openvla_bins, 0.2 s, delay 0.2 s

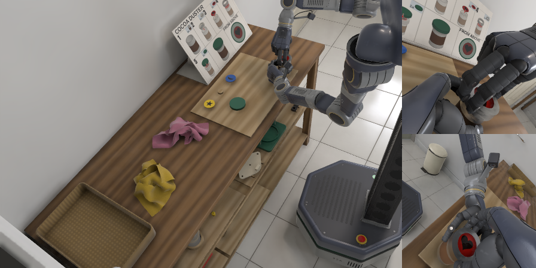R 372 -337 1684, 16 62 77, -38 76 -53, 56, tips 16 10 124, 24 81 125, 6 82 125, -9 41 57, -21 40 52. L 375 -311 1715, 61 -43 67, 79 39 -47, 49, tips 15 -14 124, 23 -78 125, 6 -79 126, -10 -43 56, -22 -41 51. Base. Camera 2053, -15 -62 -77

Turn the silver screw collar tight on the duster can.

128 128 128 141 179 190 111 128 130 128 128 127 128 128 127 128 128 128 128 128 129 127 128 128 128 128 128 128 90 128 128 128 128 128 128 128 128 128 128 128 128 128 128 128 128 128 128
